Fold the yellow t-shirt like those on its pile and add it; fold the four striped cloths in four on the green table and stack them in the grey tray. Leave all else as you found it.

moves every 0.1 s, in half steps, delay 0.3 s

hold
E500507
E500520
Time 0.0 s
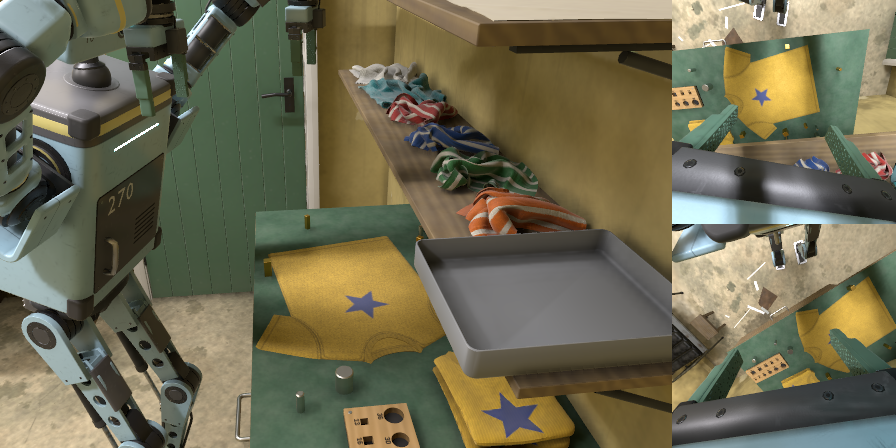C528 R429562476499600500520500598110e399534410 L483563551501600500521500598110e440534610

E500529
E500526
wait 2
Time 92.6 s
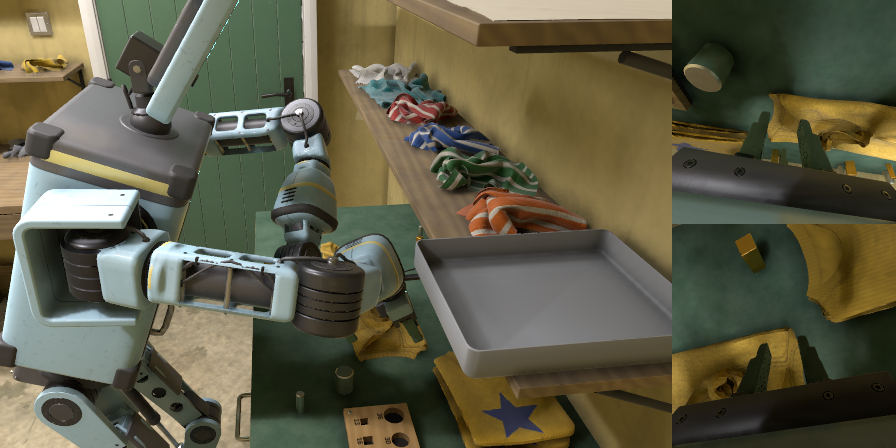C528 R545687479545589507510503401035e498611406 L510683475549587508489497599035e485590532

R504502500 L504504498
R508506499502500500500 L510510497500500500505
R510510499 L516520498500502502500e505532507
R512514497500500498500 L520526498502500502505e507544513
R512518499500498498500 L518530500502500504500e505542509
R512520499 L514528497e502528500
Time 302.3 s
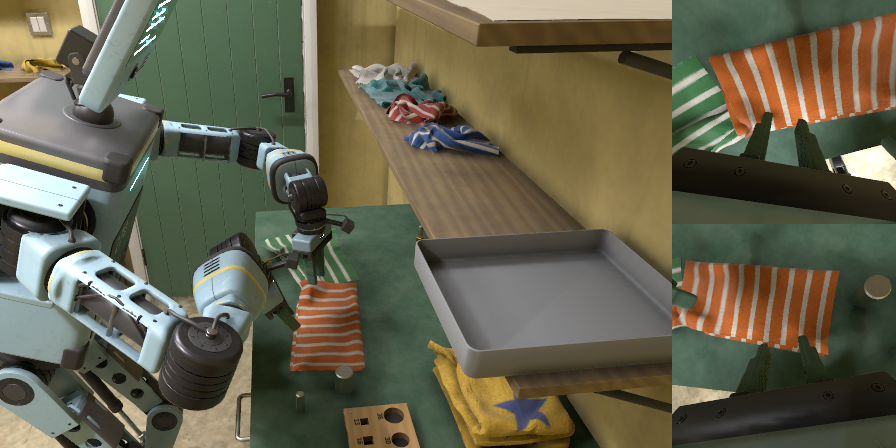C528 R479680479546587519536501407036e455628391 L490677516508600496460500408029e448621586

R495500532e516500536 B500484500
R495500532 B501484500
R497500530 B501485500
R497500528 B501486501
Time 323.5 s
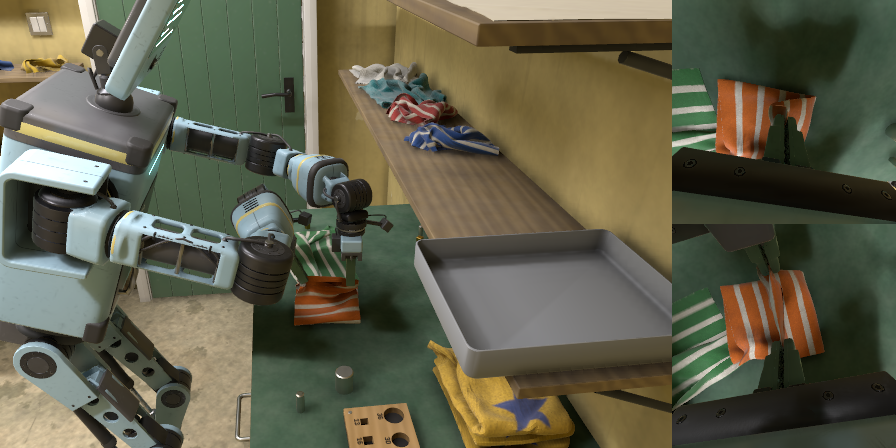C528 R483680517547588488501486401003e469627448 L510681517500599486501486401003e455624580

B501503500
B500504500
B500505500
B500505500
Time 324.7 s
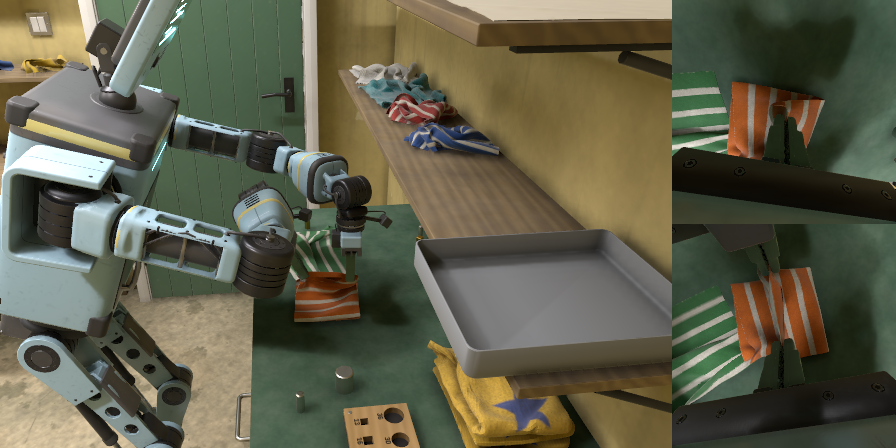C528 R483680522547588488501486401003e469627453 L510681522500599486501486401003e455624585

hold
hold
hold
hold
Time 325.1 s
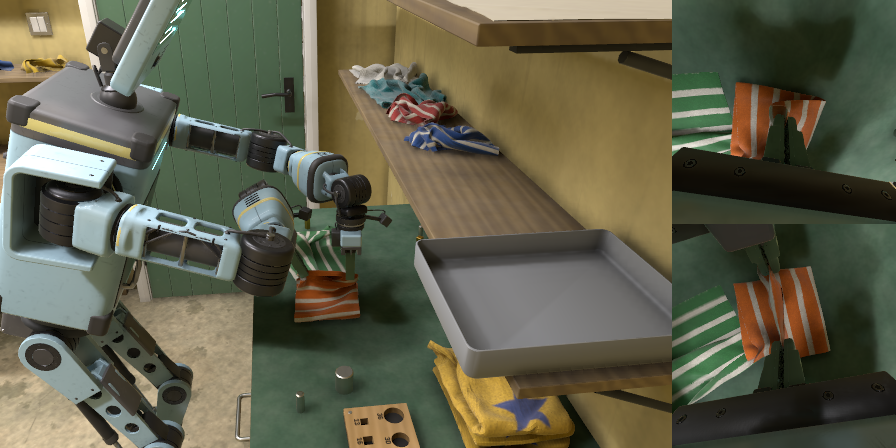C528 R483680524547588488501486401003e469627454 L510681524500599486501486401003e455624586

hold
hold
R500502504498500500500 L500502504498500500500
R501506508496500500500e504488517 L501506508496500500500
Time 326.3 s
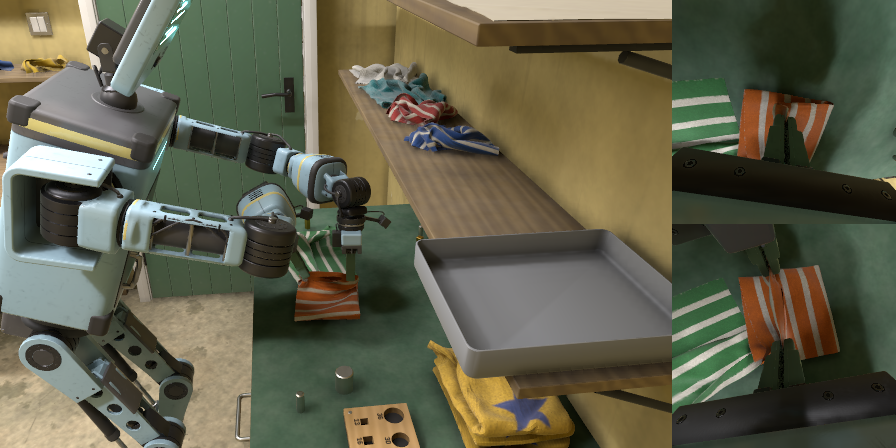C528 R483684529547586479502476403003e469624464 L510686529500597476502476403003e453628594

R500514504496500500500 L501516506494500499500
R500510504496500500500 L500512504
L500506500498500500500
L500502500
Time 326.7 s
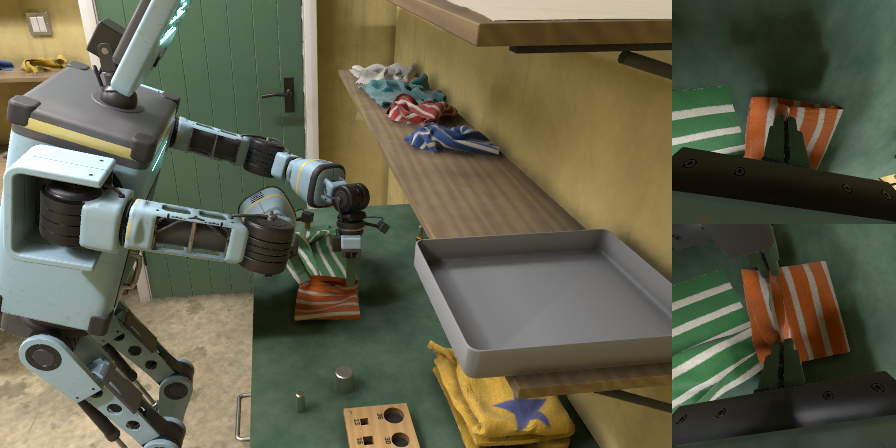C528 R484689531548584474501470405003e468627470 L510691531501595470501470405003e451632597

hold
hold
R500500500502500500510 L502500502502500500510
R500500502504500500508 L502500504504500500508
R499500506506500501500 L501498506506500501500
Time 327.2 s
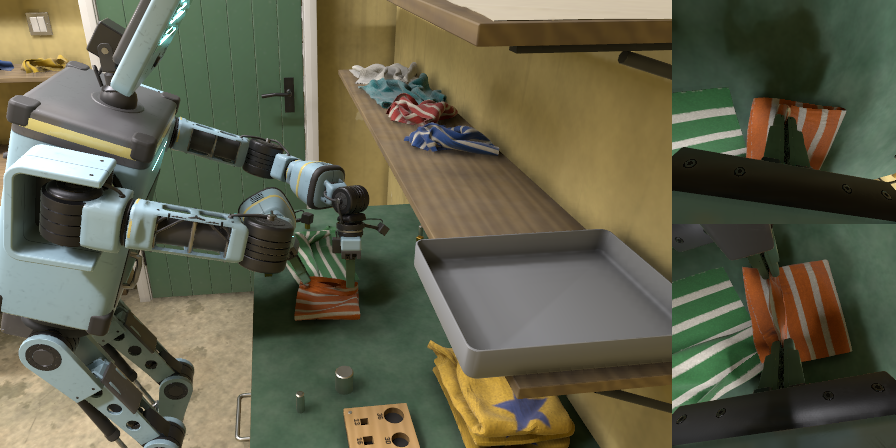C528 R483690532548584473501469405003e467627472 L510693532501595469501469405003e451633598

R499498508508500501519 L499498508508500501511
R499498510512500501500 L499498510512500501500
R499498512514498502530 L499500512514500500516
R501498512514500502500 L501500512514500500500
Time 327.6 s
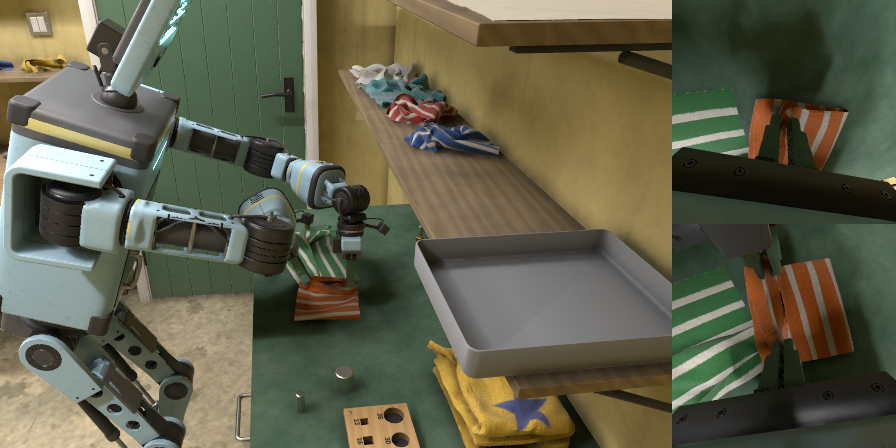C528 R483690532547585476501472404003e467627471 L510692533500596472501472404011e451633597

R501498512512500501521 L501498512514500502507
R499498510510500499500 L501498510512498501500
R499500508510500499504 L499500508508500499503
R501500506508500501500 L499500506506500499500
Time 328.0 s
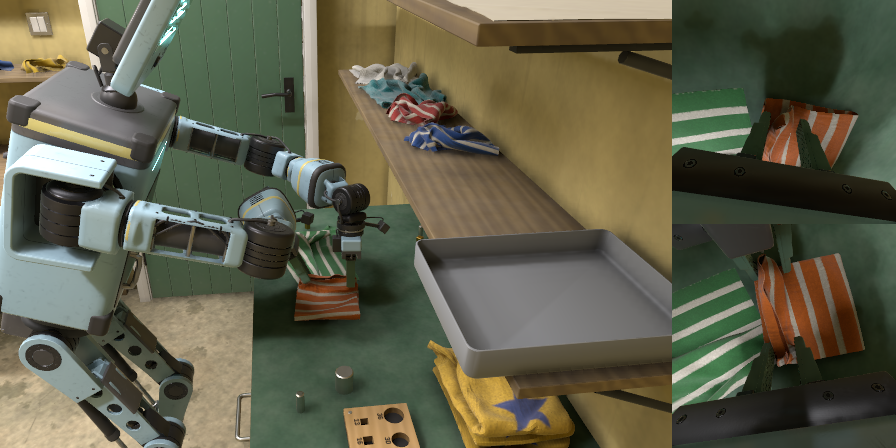C528 R483690535547587484502481402033e468628468 L510692535500598481501481402034e452630596

R502498504506500501500 L499498506506500501500
hold
L500500500
hold
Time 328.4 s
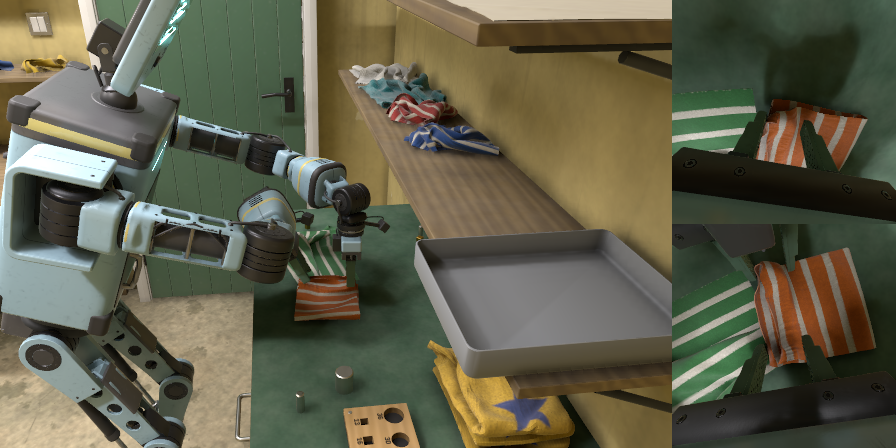C528 R483689537547588491502488401044e468629466 L510692537500599488502488401044e453629595

hold
R499500508502500500500 L499500506502500500500
R498500516504500500500 L500500514506500501500
R498498522508500499500 L500498522508500499500
R499494528510500499497 L499496526510500499500
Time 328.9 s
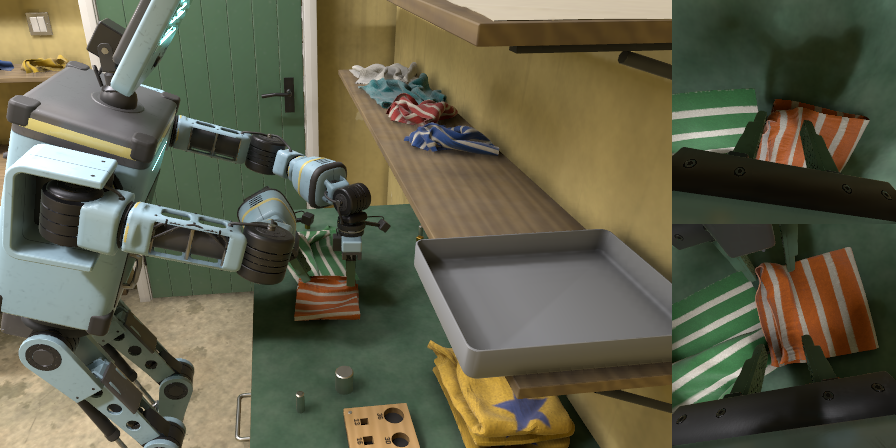C528 R483689537547588492502490401044e468629466 L510692537500599490502490401044e453629594

R496488532512500501500 L498490532510500501500
R497482530510500501500 L498482536510500501496
R496476522 L496474532
R494468515502500498496 L495466524
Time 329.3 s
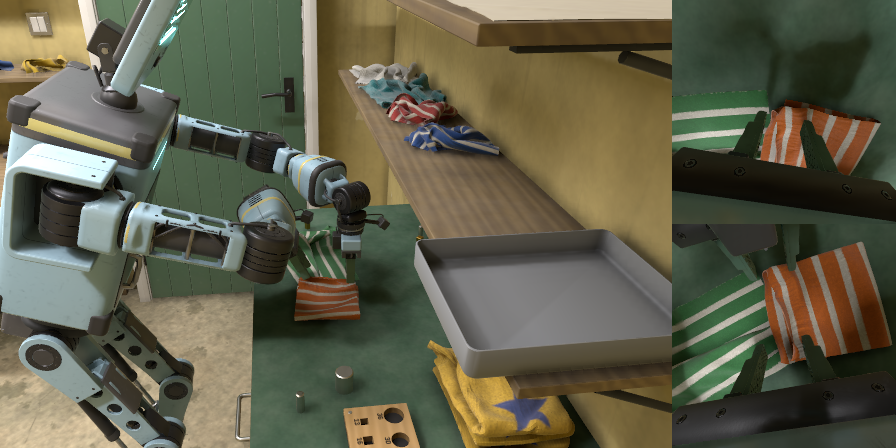C528 R483689542547588496502495400042e467630468 L510691541500600495502495400044e453628596

R495466509 L496462518
R495466507 L495460511500500500497
R496470504 L497464508
R496474502 L498470504
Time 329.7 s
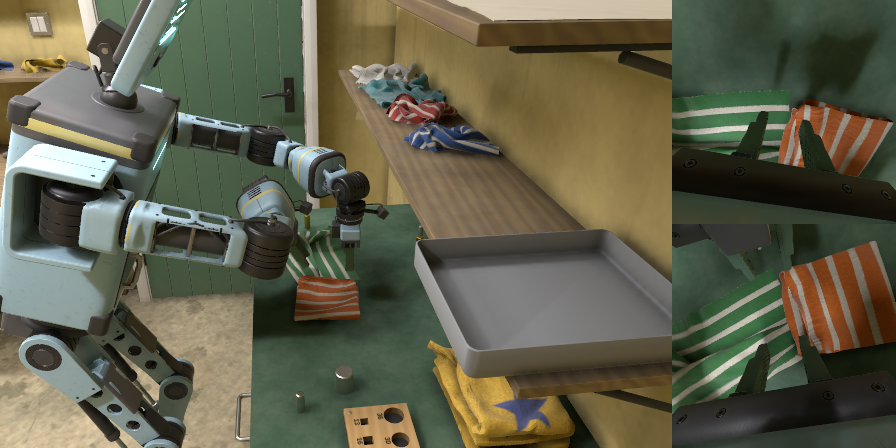C528 R482683547547588501502500400037e467628470 L510686548500600500502500400040e453624601

R496482502 L498478502
R498486502 L498484500
hold
L500498500
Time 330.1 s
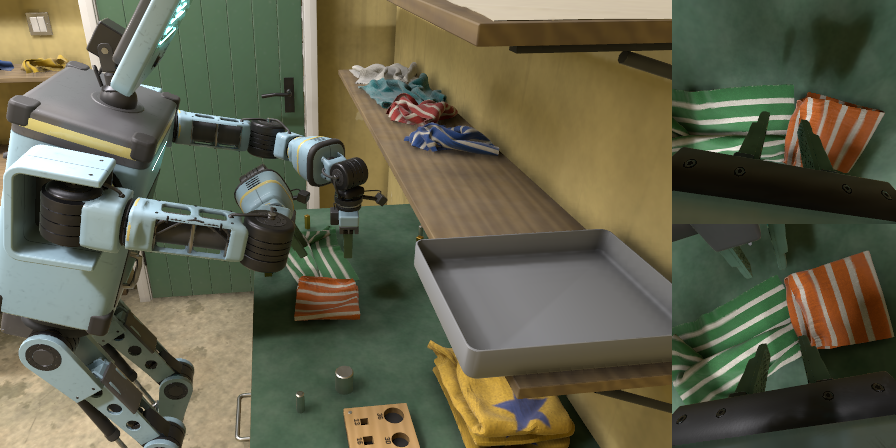C528 R481677548547588501502500400037e468625471 L509678550500600500502500400037e453621604

hold
hold
B500501500
B500505500
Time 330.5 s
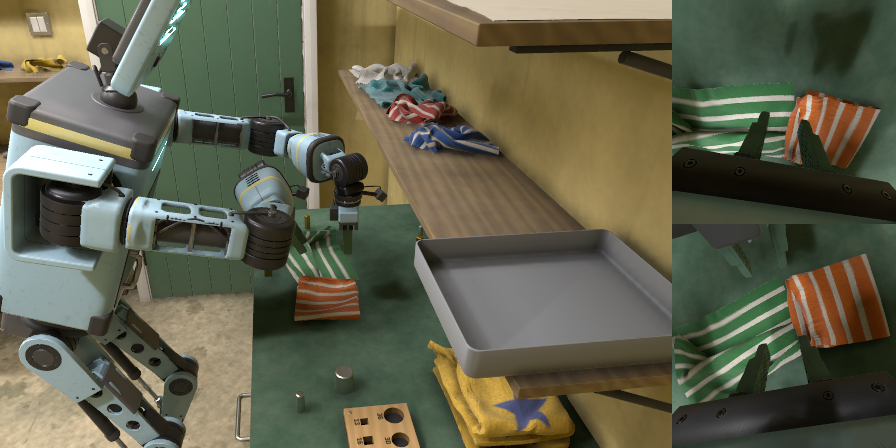C528 R481675548547588501502500400037e468624471 L508676550500600500502500400037e453620605

R500500500 B500512500
B499518500
L500500504500500500500 B499523499
L500500502 B499527499
B499531499
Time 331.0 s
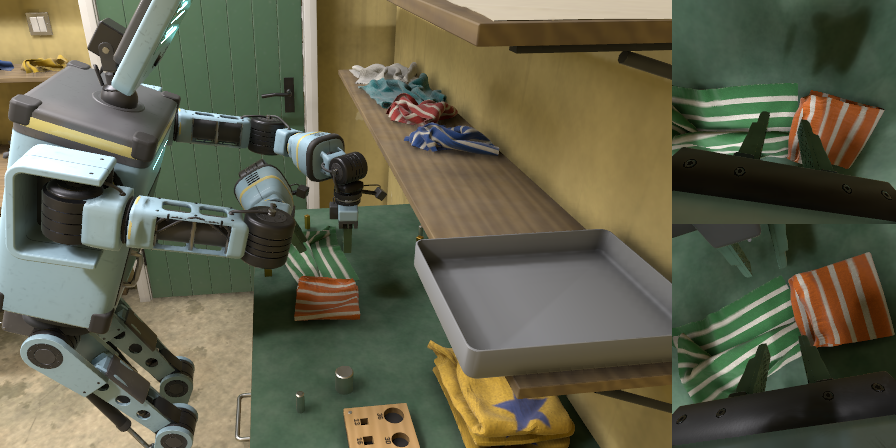C528 R480675551547588501502500400037e468624474 L508676553500600500502500400037e453620607

B499533500
B499535500
B499535499
B499534499
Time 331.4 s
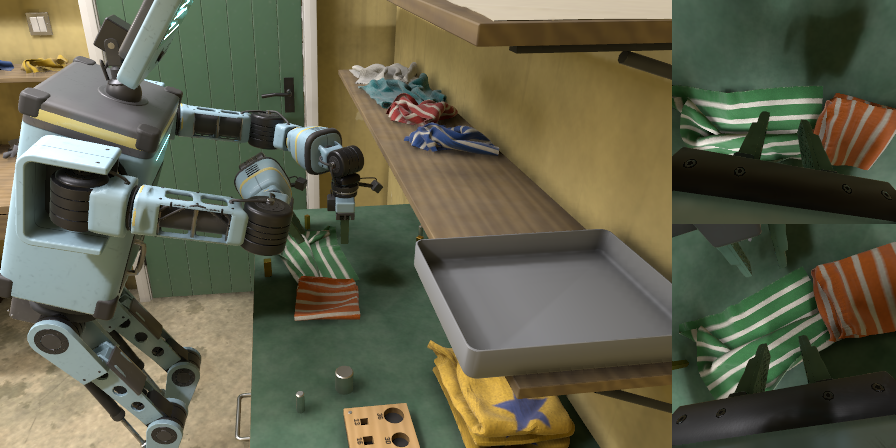C528 R479675563547588501502500400037e466624485 L506676565500600500502500400037e452620618

B499531499
B500528499
B500525500
B499520500
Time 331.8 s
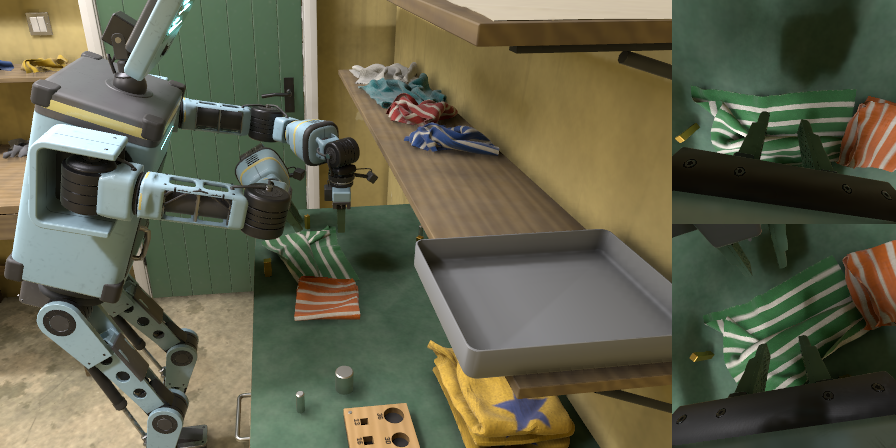C528 R476675578547588501501500400037e464624500 L504676580500600500502500400037e450620633

B499514500
B500508500
hold
hold
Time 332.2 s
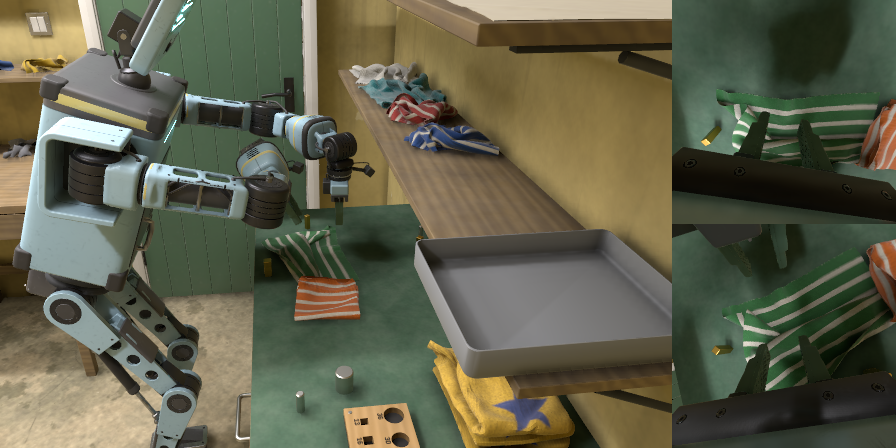C528 R475675588547588500501500400037e462624511 L503676591500600500501500400037e448620644

hold
hold
hold
hold
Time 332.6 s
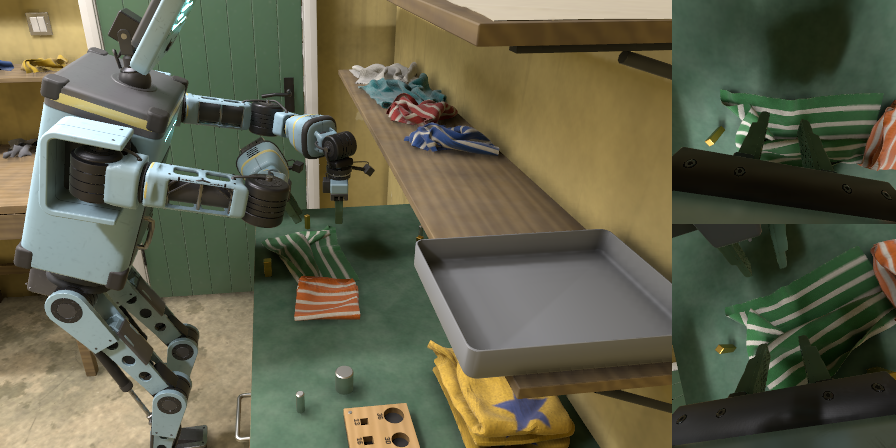C528 R475675589547588501501500400037e462624513 L503676591500600500501500400037e448620646

hold
R499500494 L499500510498500500500
R497500490500498502500 L495498524496498500500
R498500484500496504500 L492498537494496499500
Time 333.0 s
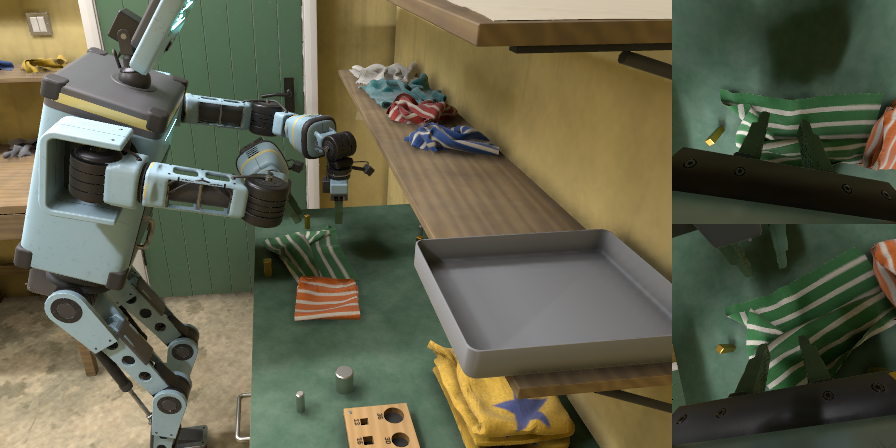C528 R475675589547588501501500400037e462624513 L503676591500600500501500400037e448620646

R498500478499496506497 L489496547492496499500
R497502470499494508500 L482496556490494501500
R498502466499492508500 L473496563486492500497
R500502460501492510500 L460498558482490498500
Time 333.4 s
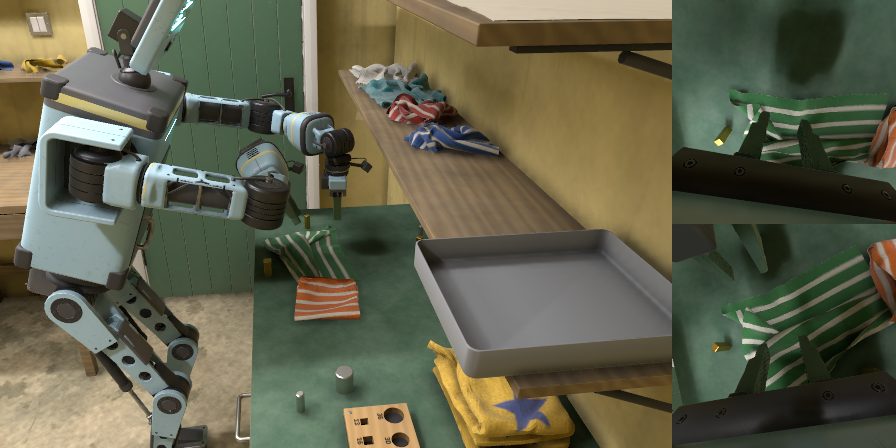C528 R475675586545589501503500400036e463624510 L502676597500600497503497400037e446620651

R503504458500490514500 L447498547482486498500
R514504463502490518500 L435498527486484500500
R527504471506494519497 L426500510490484499500
R537504478506496517500 L423502502494484499500
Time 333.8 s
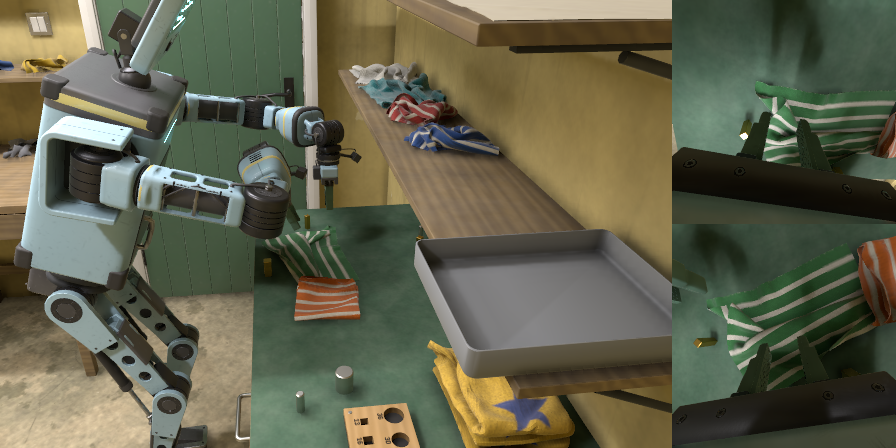C528 R475675578538592504509501400034e463625501 L494675610502599485510485402034e438622668

R542506486504494517500 L424504498494484499500
R546508499502494516500 L424506492496484502497
R549510511500496516500 L425510484500484502500
R549512529496496516500 L433516473504484502500
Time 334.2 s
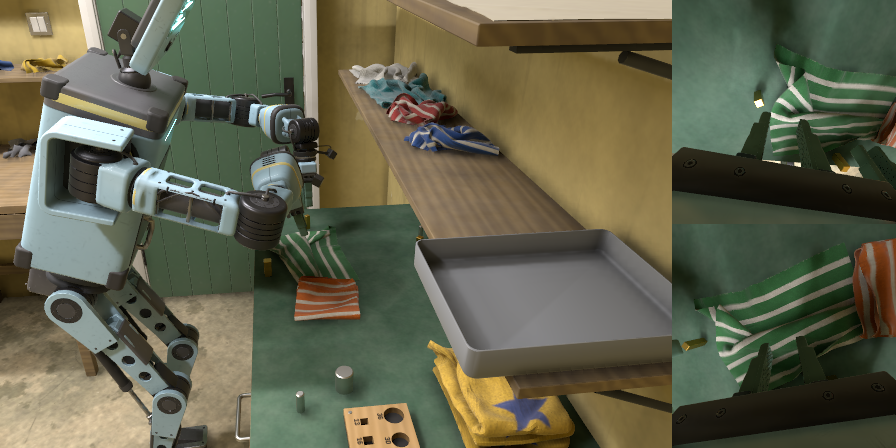C528 R481676572525596509514506401031e463625491 L478675612506598479522478405034e426625681

R552514544494494515500 L440524461506486503500
R548514556492494515500 L446528456508486503500e518518478
R544514559491496513500 L450532456508486505500e521520472
R534514554491498509500 L458532463506490503500
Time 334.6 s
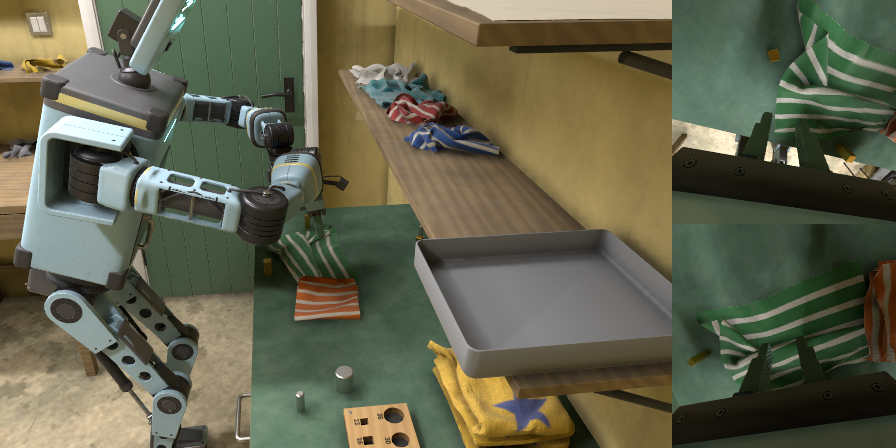C528 R491679576512599509517507402031e463625495 L463678608507598480534479408031e420627686

R525512547491500505500 L467532470506494503500
R514510536494500503500 L476528479504496502500
R509506525496500502500 L485520486502498500500
R505504513 L491510493
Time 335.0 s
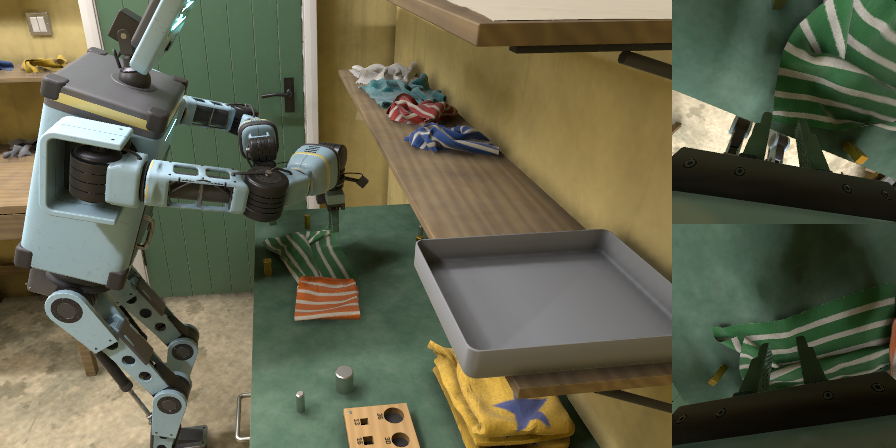C528 R500682588501600503519503402031e462623517 L453685599507599486542484411031e423632681

R502502504498500498500
hold
hold
hold
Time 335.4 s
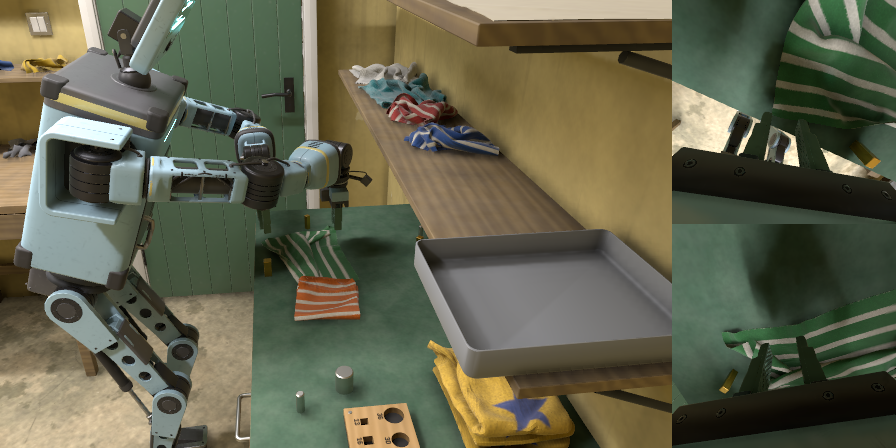C528 R501683593500600500519500402031e458621529 L450688597507599487543486411031e425635678

L502500498 B500501500
L503500492 B500503500
L501500488 B500505500
L502500486 B500508500
L502500482 B500510500
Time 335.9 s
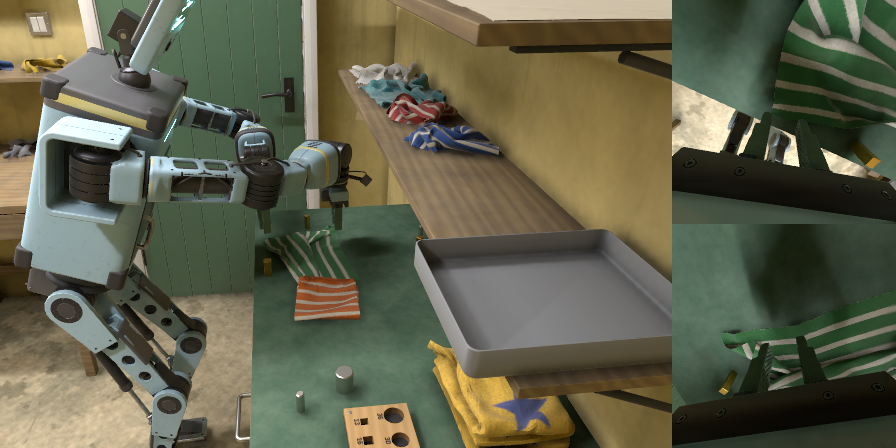C528 R501684593500600500519500402031e458621529 L450688596506599487543486411031e425635678

L502500478 B500511500
L503500476 B500512501
L503500472 B500514501
L503500470 B500515500
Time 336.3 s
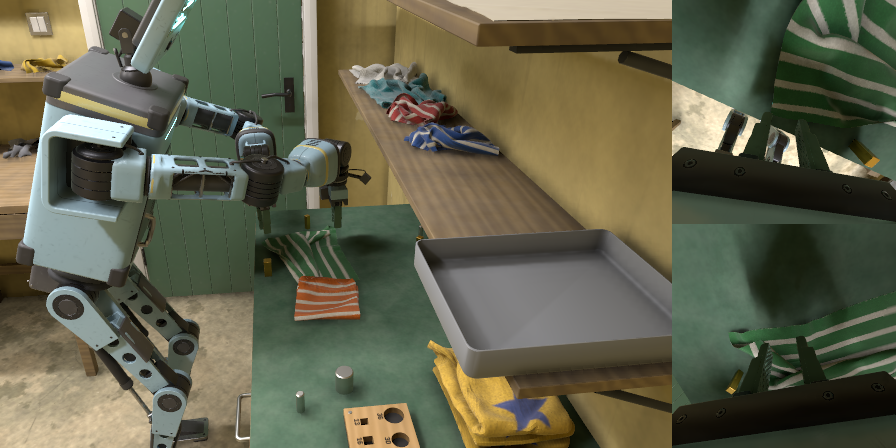C528 R501684597500600500519500402031e458621532 L450688596506599487543486411031e426636678

L503500470 B500515500
L503500468 B500515500
L503500468e519500470 B500515500
L503500470 B500515501
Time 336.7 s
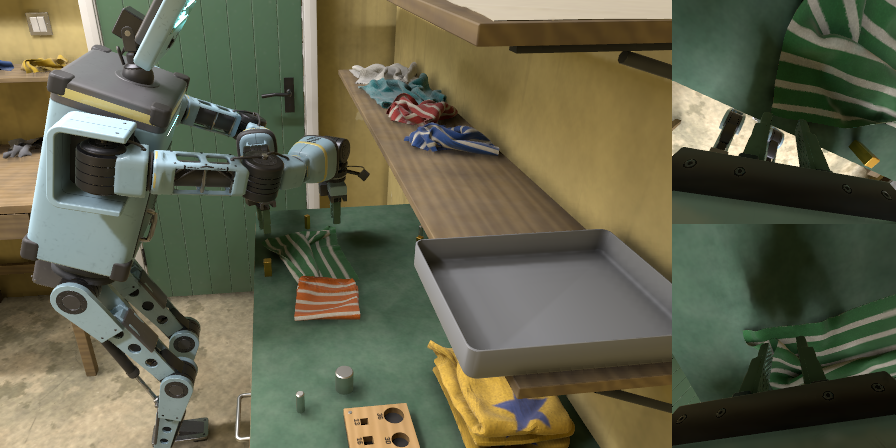C528 R500684603500600500519500402031e457621538 L450688596506599487543486411031e429638678

L503500472 B500515501
L503500474 B500514500
L503500476 B500512500
L502500478 B500510500
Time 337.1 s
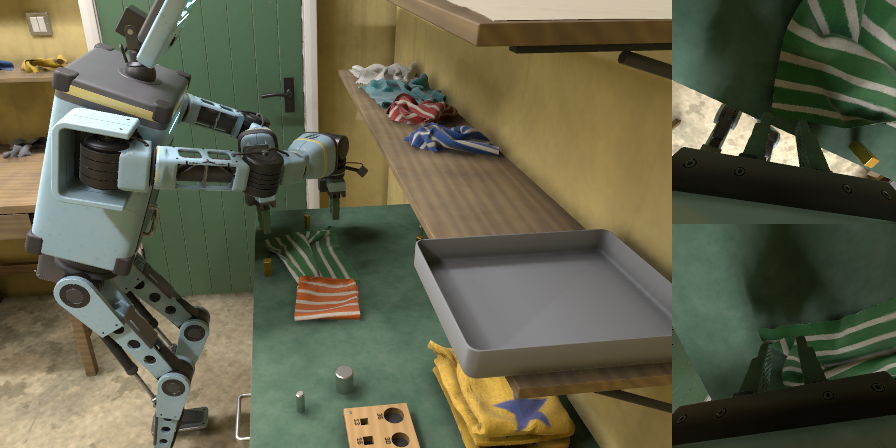C528 R499684610500600500520500402031e457621545 L450688596506599487543486411031e432639679

L502500482 B500508500
L502500486 B500506500
L501500490 B500504500
B500502500
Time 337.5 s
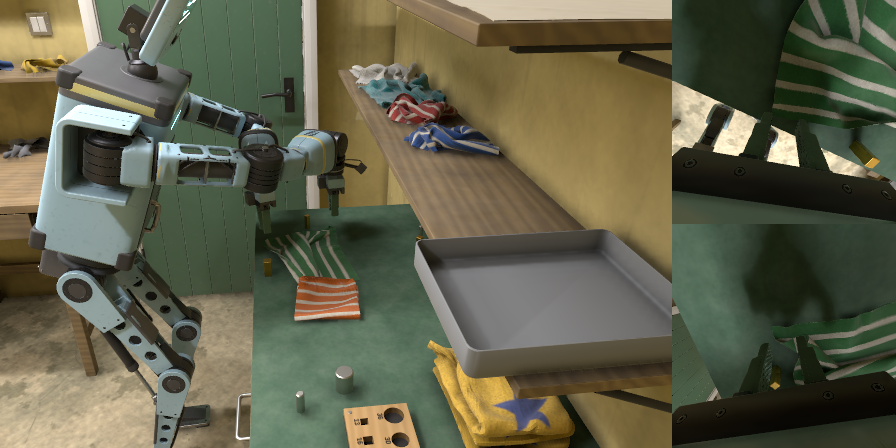C528 R499684615500600500520500402031e456621551 L450688596506599487543486411031e434640679

hold
hold
R500504500 L500502500
R500510500 L502506502
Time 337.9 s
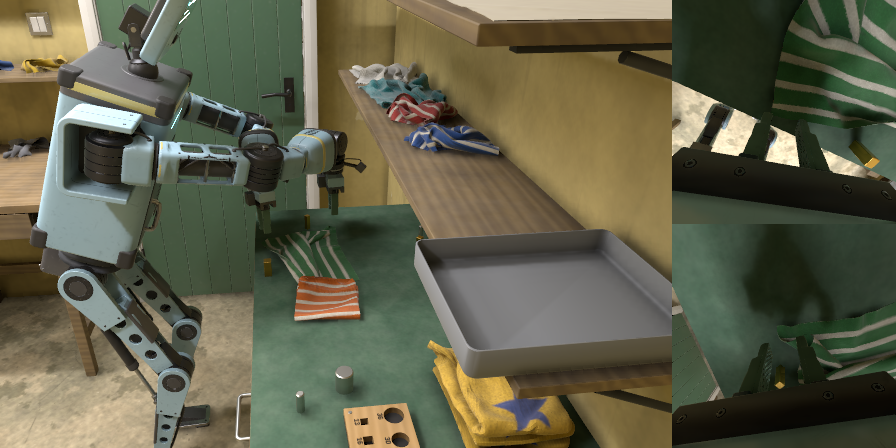C528 R499684617500600500520500402031e456621553 L450688596506599487543486411031e434640679

R500516502498502500500 L502510502502500500500
R500520502 L502514502
R498526502498502500500 L502516502504500502500
R498530500498502500500 L504518502
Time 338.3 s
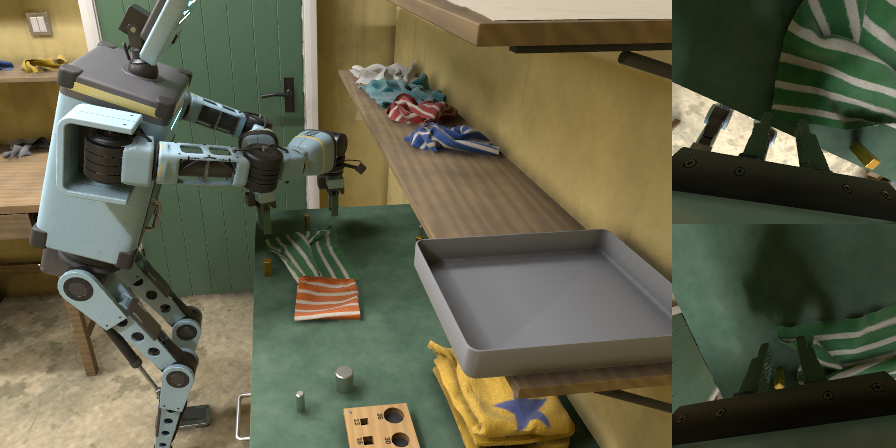C528 R499685616500600500519500402031e456622553 L450689596506599488543486411031e434640679

R500532502498502500500 L504520502502500502500
R500532502498502500500 L504520504504500502500
R498528502498502500500 L502518502
R500522500 L502514502502500500500
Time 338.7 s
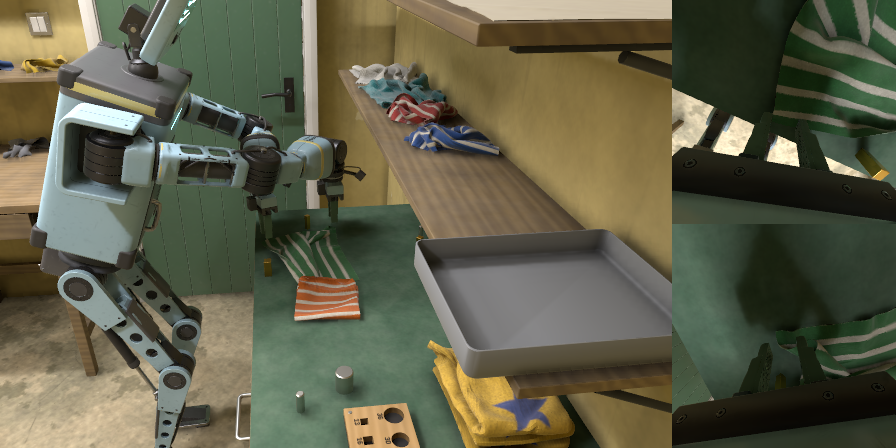C528 R498691617500600498518498402031e454624555 L450693597505599490544488411031e434641678

R500516500500502500500 L502510502502500500500
R500512500 L502506502
L500504500
hold
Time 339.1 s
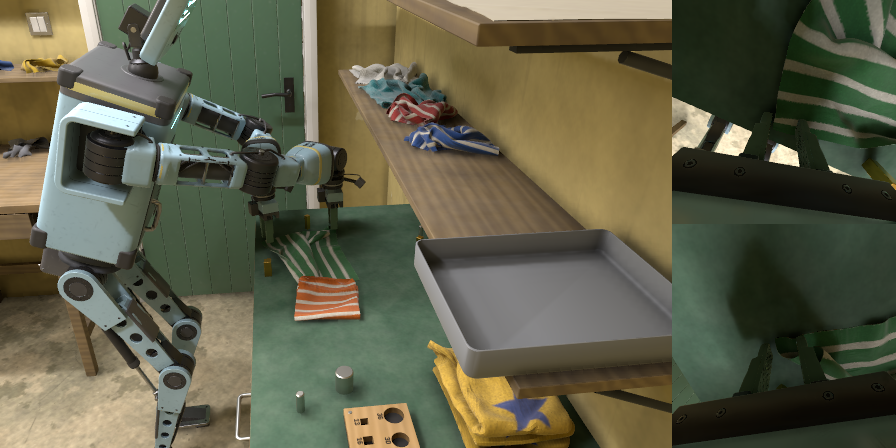C528 R498697617500600497516497401031e452626559 L451697597504600492544491411031e433643678

L500500500
R500500500
hold
R500502500 L500502500
R500504500 L500504500
R500506500 L500506500
R500506500 L500506498
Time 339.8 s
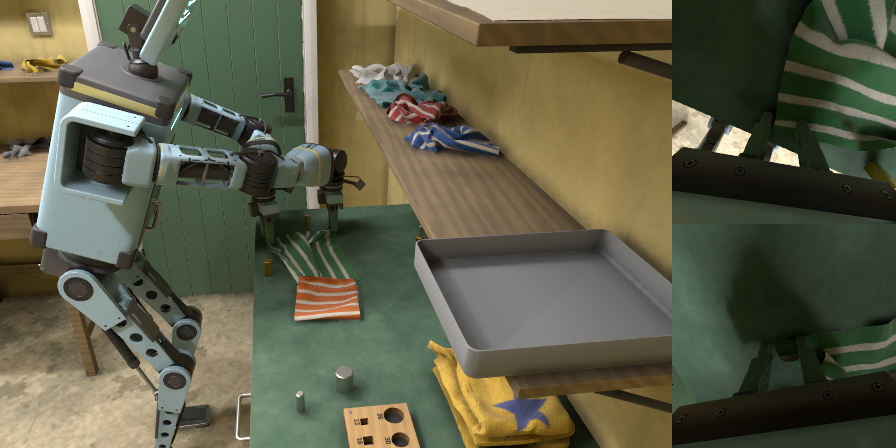C528 R498698617500600497516497401031e451627559 L451697598504600492544491410031e433643678

R500506500 L500506498
R500504500 L500504500
hold
hold
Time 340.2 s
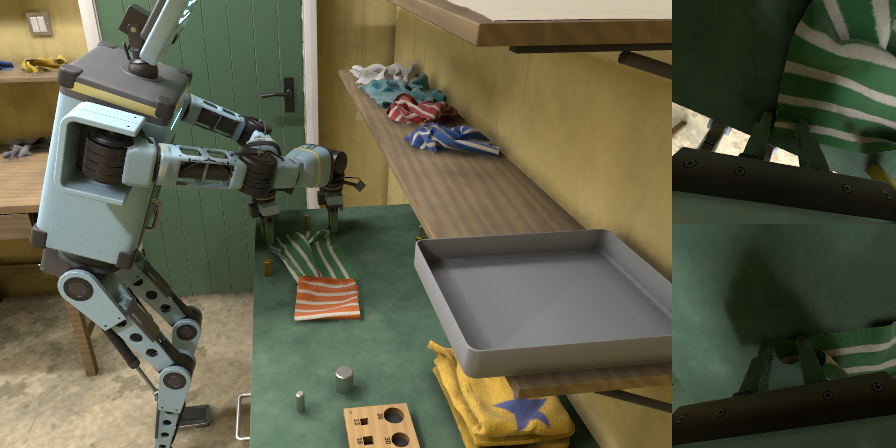C528 R498699617500600497516497401031e451628560 L451698597504600492544491410031e433643677

R500502500
R500504500 L500506500
hold
R500504500
L500504500
R500506500
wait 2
R500504500500500500494 L500506500500500500495
R500504498 L502506498
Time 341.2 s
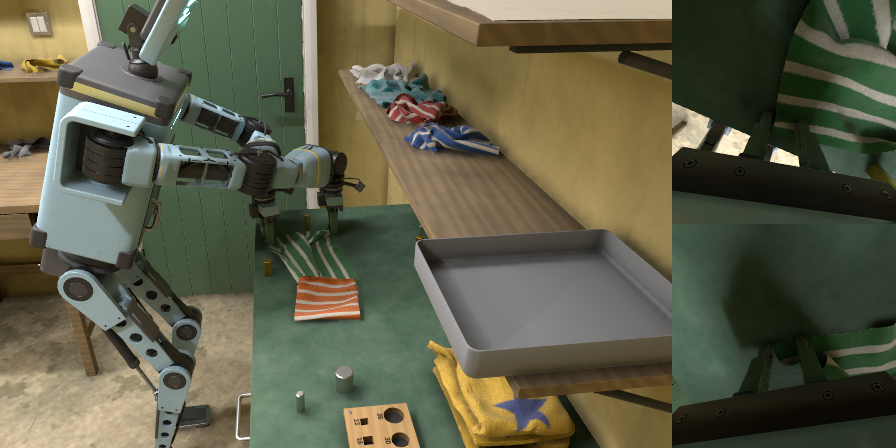C528 R498699617500600497516497401031e450628561 L451698597504600492544491410031e433643677

R500504498500500500494 L505504492498500500494
R500504498 L505504491
R500506498502500500494 L503502492498500500493
R500506496 L503502492
R500504496500500500495 L503504492498500500496
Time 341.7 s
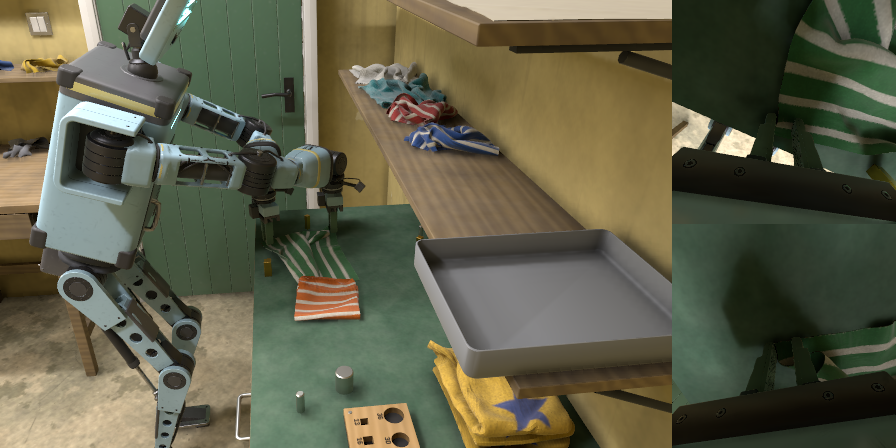C528 R498699616500600496516496401021e450628560 L451699598504600493544492410021e433643677

R501506494 L505504494
R501506494500500500497 L503502494498500500496
L505504492
R501506494500500500495 L503504494
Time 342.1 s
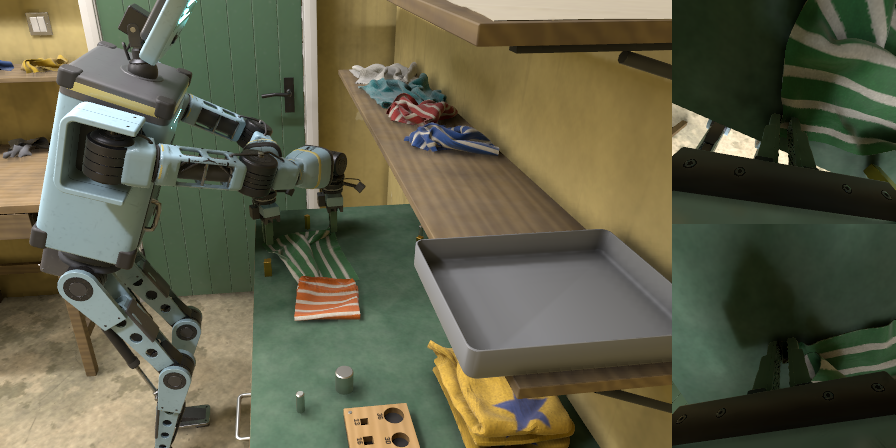C528 R498699616501600496516496401011e451628559 L452699596504600493544492410011e434643676

hold
hold
hold
hold
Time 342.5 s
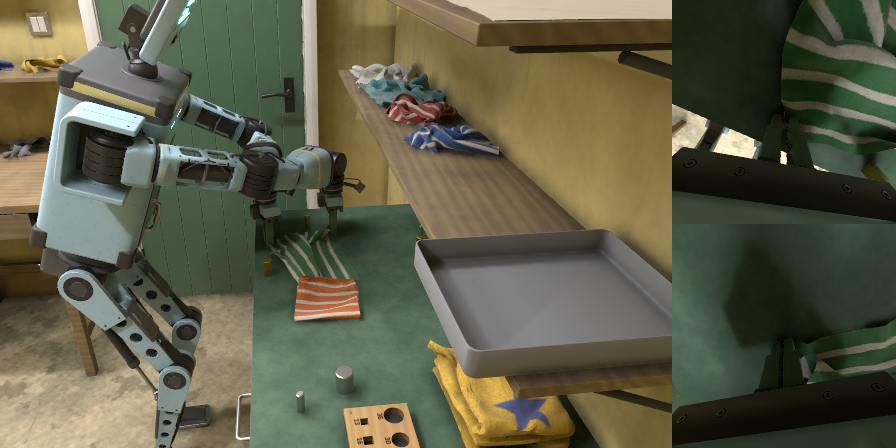C528 R498699615501600496516496401002e452628558 L452698596503600492544492411008e434643675

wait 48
R501504494
L502502498
R502502496 L502500498
R502500496 L500500498
L500500498500500500495
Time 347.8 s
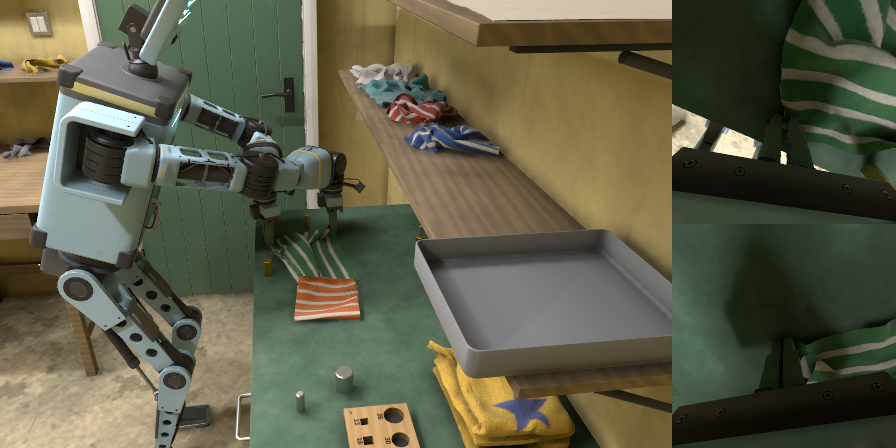C528 R498699615501600497516496401002e452628557 L452698596504600492544491411008e434643675

R500500498
hold
hold
hold
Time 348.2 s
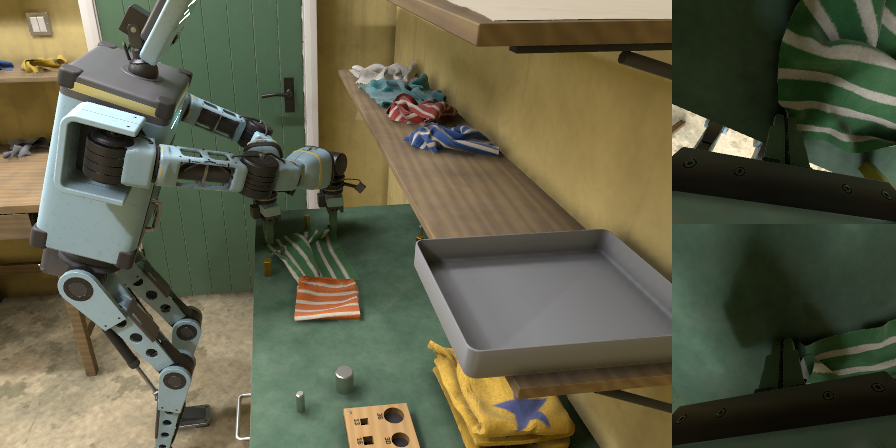C528 R499699615501600496516496401002e452628557 L452698595504600492544491411002e434643675

hold
R500494498502502502500 L498498500500502500500
R500486498 L498492498
R500478496504502500500 L500484496498504498500
R501472494506502501500 L501480492496506498500
R501462490508504501500 L503474492496506500500
R501458490508504503500 L503472490496506500500
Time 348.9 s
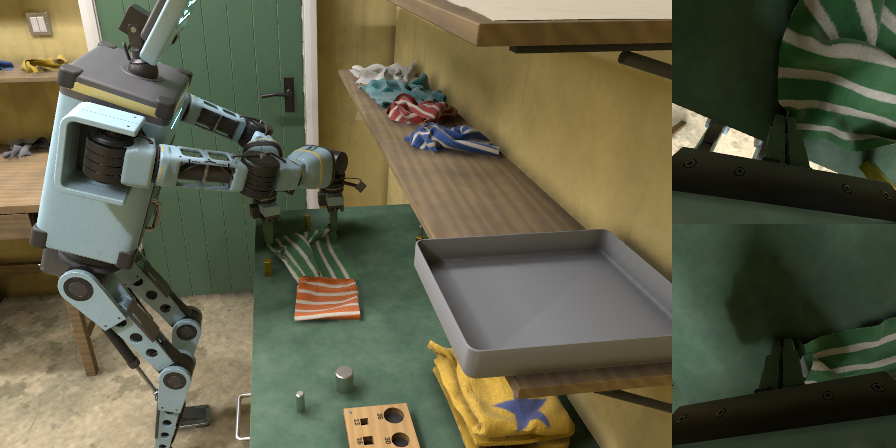C528 R499698614500600497515497401002e453628556 L452697595504600492543491410002e434643675

R501460490506504503500 L501474490496506498500
R501468494506504503500 L499478492498506498500
R501476494 L500482496498506500500
R500484496502502500500 L500488496498504500500
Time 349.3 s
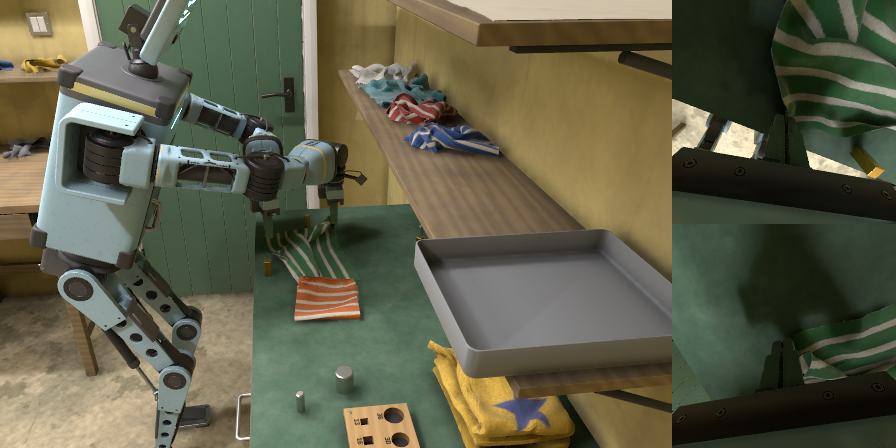C528 R499690613500600502512502401002e457625548 L453692593505599489539488409002e435641675

R500492498
R500498500502500500500
L500500500
hold
